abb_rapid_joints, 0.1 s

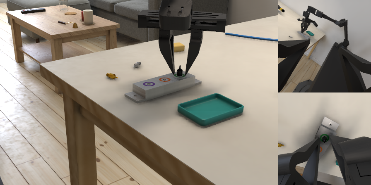R joints 34 52 46 0 82 168, 532 -148 34, 0 0 -100, 73 -69 0, 20. L joints 48 -23 152 142 38 46, 241 154 225, 33 -94 -12, -89 -35 29, 66. Camera 132 -674 275, 47 79 -40, 86 -51 0
T_ROB_R: MoveAbsJ [34.3,51.9,45.8,-0.1,82.0,167.8], vmax, fine, tool0;
T_ROB_R: g_MoveTo 20.4;
T_ROB_L: MoveAbsJ [48.0,-23.4,152.3,141.8,37.8,45.7], vmax, fine, tool0;
T_ROB_L: g_MoveTo 66.0;

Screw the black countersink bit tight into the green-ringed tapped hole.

T_ROB_R: MoveAbsJ [34.3,51.9,45.8,-0.1,82.0,168.3], vmax, fine, tool0;
T_ROB_R: g_MoveTo 23.6;
